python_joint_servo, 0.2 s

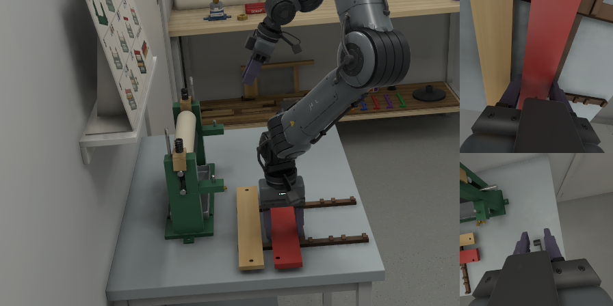R joints -57 18 -3 124 2 -39 17, 193 -281 956, 47 0 -88, 0 -100 0, 32. L joints -16 39 -49 91 -17 -49 -18, 142 234 785, 0 0 -100, -100 -1 0, 58. Torso joints 674. Base. Camera 195 1562 1648, 3 -89 -45, -100 1 -9
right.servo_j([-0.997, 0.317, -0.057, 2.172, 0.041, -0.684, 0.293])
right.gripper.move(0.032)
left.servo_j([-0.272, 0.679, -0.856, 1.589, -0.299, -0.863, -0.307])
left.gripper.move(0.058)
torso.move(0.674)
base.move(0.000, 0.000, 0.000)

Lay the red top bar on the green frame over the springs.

left.gripper.move(0.048)
